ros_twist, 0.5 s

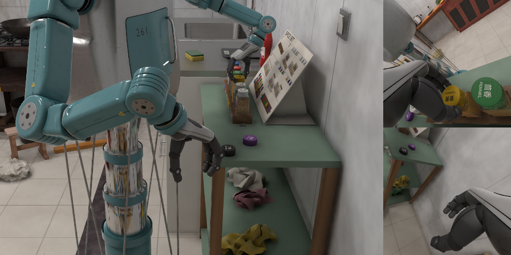R 422 -309 213, 0 0 -100, 50 86 0, 54, tips 15 12 124, 21 81 126, 4 81 125. L 144 563 126, 1 -2 -100, 53 85 -1, 39, tips 15 -18 124, 21 -73 125, 4 -72 125. Base. Camera 806 -1019 680, -44 80 -41, 87 49 1

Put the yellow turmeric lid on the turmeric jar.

right_twist: {linear: {x: 0.000, y: 0.000, z: 0.000}, angular: {x: 0.00, y: 0.00, z: 0.00}}
right_gripper: {position: 0.054}
right_thumb: {thumb_x: 0.000, thumb_y: 0.000, thumb_z: 0.000}
right_index: {index_x: 0.000, index_y: 0.000, index_z: 0.000}
right_middle: {middle_x: 0.000, middle_y: 0.000, middle_z: 0.000}
left_twist: {linear: {x: -0.001, y: 0.003, z: -0.001}, angular: {x: 0.00, y: -0.01, z: -1.18}}
left_gripper: {position: 0.025}
left_thumb: {thumb_x: -0.003, thumb_y: 0.001, thumb_z: 0.000}
left_index: {index_x: 0.000, index_y: 0.000, index_z: 0.000}
left_middle: {middle_x: 0.000, middle_y: 0.000, middle_z: 0.000}
cmd_vel: {linear: {x: 0.000, y: 0.000}, angular: {z: 0.000}}
